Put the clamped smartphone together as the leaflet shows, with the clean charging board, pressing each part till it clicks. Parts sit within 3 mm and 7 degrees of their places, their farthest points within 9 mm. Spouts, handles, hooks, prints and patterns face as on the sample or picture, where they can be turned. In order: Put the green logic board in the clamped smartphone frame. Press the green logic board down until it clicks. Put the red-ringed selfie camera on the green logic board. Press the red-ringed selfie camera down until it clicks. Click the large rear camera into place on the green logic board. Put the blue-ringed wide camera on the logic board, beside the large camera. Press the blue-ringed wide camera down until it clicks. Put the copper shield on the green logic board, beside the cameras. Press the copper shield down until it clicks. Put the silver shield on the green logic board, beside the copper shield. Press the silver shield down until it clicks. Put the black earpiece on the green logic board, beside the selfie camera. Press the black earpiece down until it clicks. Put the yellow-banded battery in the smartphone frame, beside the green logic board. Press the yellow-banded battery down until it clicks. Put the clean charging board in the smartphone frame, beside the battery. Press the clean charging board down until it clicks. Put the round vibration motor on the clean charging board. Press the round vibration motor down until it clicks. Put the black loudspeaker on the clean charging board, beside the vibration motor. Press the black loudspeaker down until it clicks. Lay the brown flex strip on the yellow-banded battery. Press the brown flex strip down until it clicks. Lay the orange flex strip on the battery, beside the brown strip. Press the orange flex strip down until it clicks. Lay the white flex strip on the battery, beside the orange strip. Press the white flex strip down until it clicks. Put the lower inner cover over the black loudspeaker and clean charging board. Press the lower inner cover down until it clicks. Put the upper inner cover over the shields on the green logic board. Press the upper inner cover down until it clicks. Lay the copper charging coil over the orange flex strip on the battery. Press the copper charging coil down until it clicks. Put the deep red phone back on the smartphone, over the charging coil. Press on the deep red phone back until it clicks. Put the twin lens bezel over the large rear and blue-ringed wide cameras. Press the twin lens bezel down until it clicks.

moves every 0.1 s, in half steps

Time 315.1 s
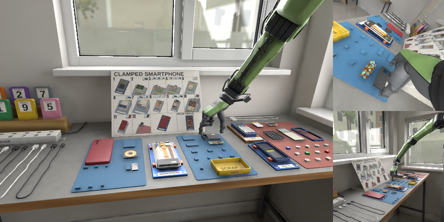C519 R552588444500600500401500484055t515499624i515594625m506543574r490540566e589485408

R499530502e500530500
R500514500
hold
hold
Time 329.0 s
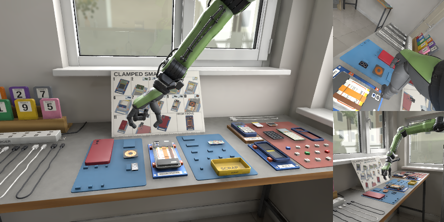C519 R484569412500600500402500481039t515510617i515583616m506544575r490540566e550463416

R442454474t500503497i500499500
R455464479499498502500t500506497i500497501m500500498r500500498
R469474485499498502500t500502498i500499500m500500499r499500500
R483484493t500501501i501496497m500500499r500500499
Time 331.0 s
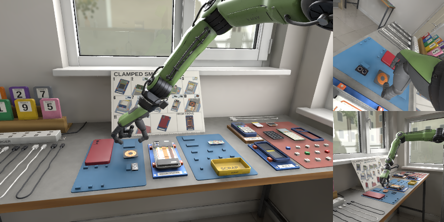C519 R472584406500600500402500478033t515514609i515580611m506544574r490540566e541480414

R496518499e498520499
R498504499
hold
hold
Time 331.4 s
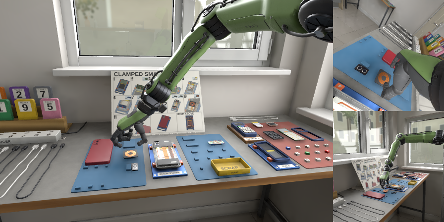C519 R471587406500600500403500478033t515514609i515580611m506544574r490540566e541483414

hold
hold
R503502500500498500500
hold
hold
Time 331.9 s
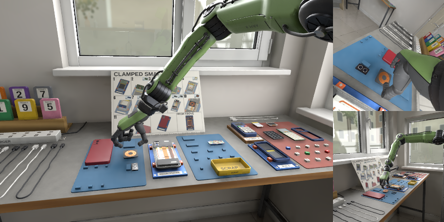C519 R472587406500600500403500477033t515514609i515580611m506544574r490540566e541483414

hold
R500504500
R500518500e498516499
R500532500e498532499
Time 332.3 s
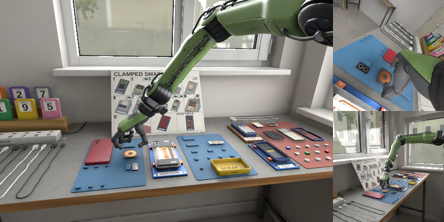C519 R472589406500600500403500477033t515514609i515580611m506544574r490540566e541484414

R498538499e498538499
R498532499e498532499
R498518499e498516499
hold
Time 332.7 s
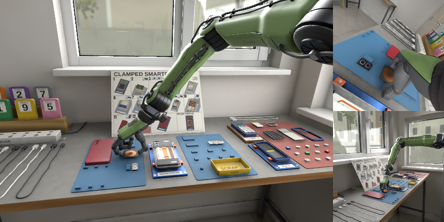C519 R472595406500600500403500477033t515514609i515580611m506544574r490540566e541491414

hold
Rt501502498i501498497
Rt501504497i501496497
Rt501505498i501496498
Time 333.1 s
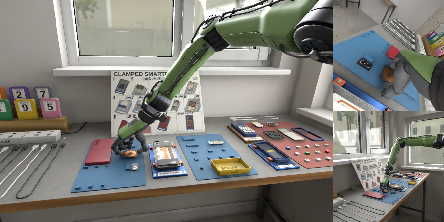C519 R472595406500600500403500477029t516517607i516577608m506544574r490540566e541491414

Ri500496499
Rt500501499i500498499
Rt500503499i500496499m500500498r500501498
Rt500504499i501496499m500500497r500500497
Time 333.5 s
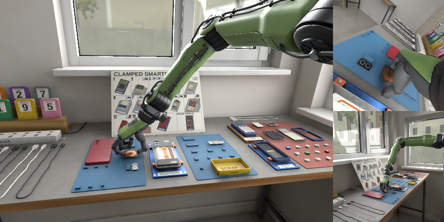C519 R472595406500600500403500477028t516517607i516576608m506544573r490541565e541491414

Rt500505499i501494499m500500497r500500497
Rm500500497r500500497
Rm500500497r500500497
Rm500500497r500500497
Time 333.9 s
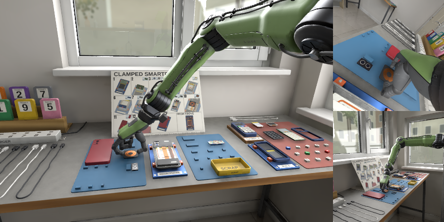C519 R472595406500600500403500477028t517517607i516576608m506544569r490540561e541491414

hold
R500494500m501500497r500501497e500494500
R500482500e500482500
R502468501m500500497r500501497e500466500
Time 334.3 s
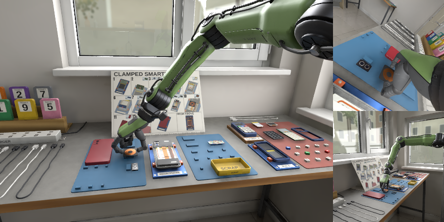C519 R471592406500600500403500477028t517518607i516576608m507544566r490541558e541489414

R503454500e498458499
R501444498m500501497r500501498e498454499
R501442498e498452499
R503446500e498454499
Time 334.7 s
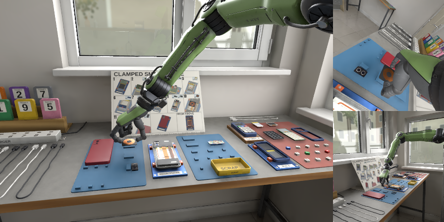C519 R471583406500600499403499476028t517518607i516576608m507545563r490542556e541479414

R506448499e498456499
R507448500e498456499
R508450499e500456500
R506450499e500456500
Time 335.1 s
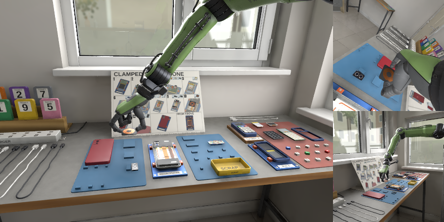C519 R471573406500600499403500476028t517518607i516576608m507545563r490542556e541469414

R506450499e498456499
R506454499e500456500
R506466499e500462500
R503480500e500478500
